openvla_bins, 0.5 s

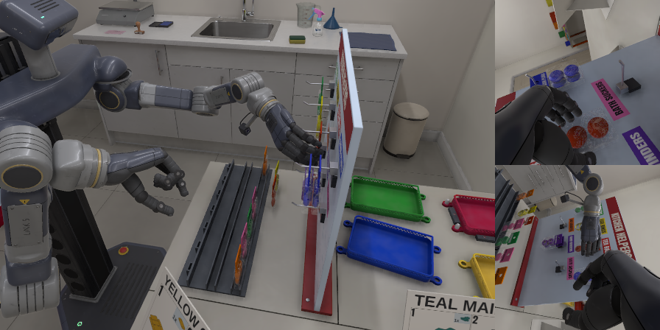R -129 61 594, 60 70 39, 47 -70 55, 16, tips 15 25 125, 15 68 126, 7 44 74, -10 41 66, -21 39 60. L 158 -32 790, 91 41 7, 21 -60 77, 53, tips 15 -12 125, 21 -81 126, 4 -80 126, -12 -80 122, -28 -79 109. Base. Camera 788, 0 -80 -60

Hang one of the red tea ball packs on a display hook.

128 128 128 128 128 128 42 128 128 128 128 128 128 128 128 128 128 128 128 128 128 128 118 129 130 128 128 128 168 128 134 128 128 123 128 128 122 128 128 123 128 128 123 128 128 128 128
